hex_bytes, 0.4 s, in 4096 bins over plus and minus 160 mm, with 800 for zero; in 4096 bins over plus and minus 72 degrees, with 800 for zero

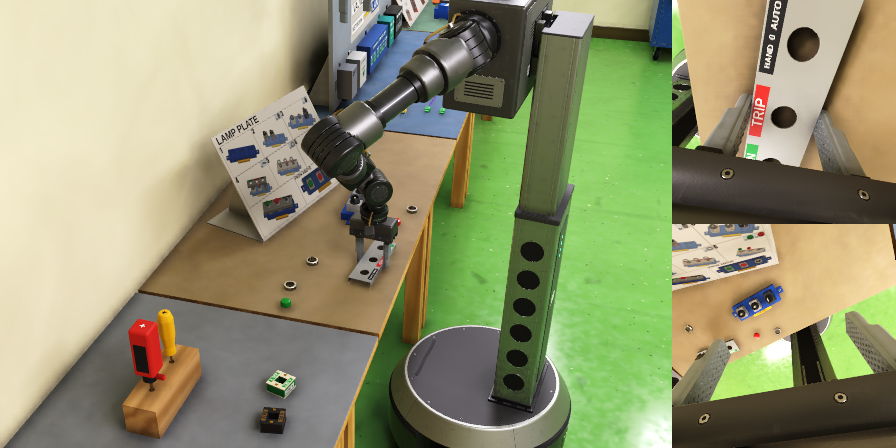R 50 665 2183, 0 100 0, 53 0 85, 110. L 88 1153 1723, 0 100 0, -92 0 39, 58. Base. Camera 1166, 0 52 85, 100 0 0

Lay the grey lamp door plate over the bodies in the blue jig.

8008008008008008000007FC8017AF8008007F990F800800800
